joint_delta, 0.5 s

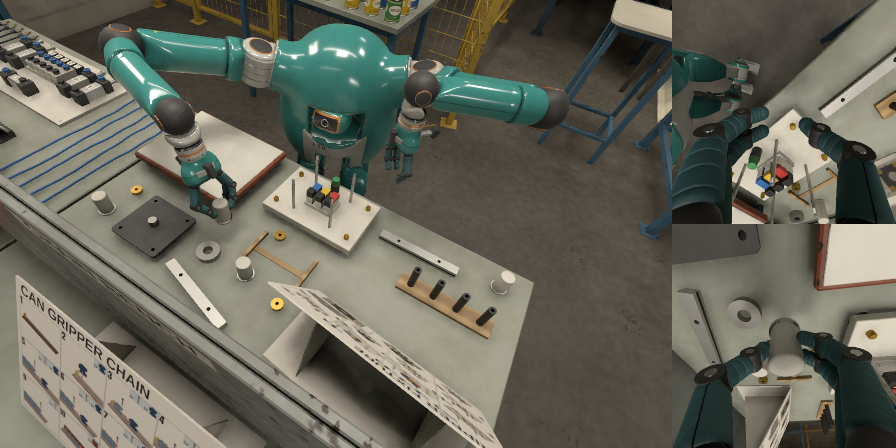R joints 111 91 -79 114 -72 71 77, 487 -249 111, 14 24 -96, -87 50 0, 27, tips 0 -22 145, 12 21 146, -12 23 146. L joints 115 79 -61 136 -64 94 104, 330 174 153, 0 0 -100, 95 30 0, 32, tips 0 25 145, 12 -25 147, -12 -24 146. Torso joints 407. Base. Camera 1008 22 765, -62 1 -79, -9 99 8

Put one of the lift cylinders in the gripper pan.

R534455521647544499432485t500523490i500483494m500481493 L499500499500499499500501t500500500i500499500m500499500 B500500500
